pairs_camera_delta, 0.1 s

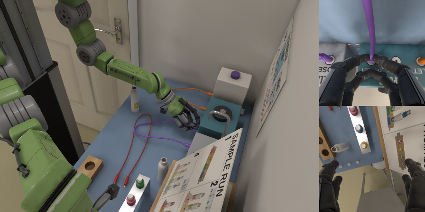R -137 297 529, 3 69 72, 80 42 -44, 126, tips 18 -74 147, 18 74 147, -18 74 147, -18 -74 147. L 149 77 1051, 68 68 26, 40 -65 65, 2, tips 18 7 146, 18 -11 145, -18 -5 146, -18 4 146. Base. Camera 867, 3 -70 -71

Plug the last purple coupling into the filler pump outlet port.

R: position x=+2 y=+2 z=+0 index index_x=+0 index_y=+0 index_z=+0 middle middle_x=+0 middle_y=+0 middle_z=+0 ring ring_x=+0 ring_y=+0 ring_z=+0 | L: position x=+0 y=+1 z=+2 rotation rx=+0.1 ry=-0.4 rz=+0.4 grip=-2 thumb thumb_x=+0 thumb_y=-31 thumb_z=-22 index index_x=+0 index_y=+43 index_z=-32 middle middle_x=+0 middle_y=+44 middle_z=-37 ring ring_x=+0 ring_y=-44 ring_z=-37 | base forward=+0 left=+0 turn_left=+0.0
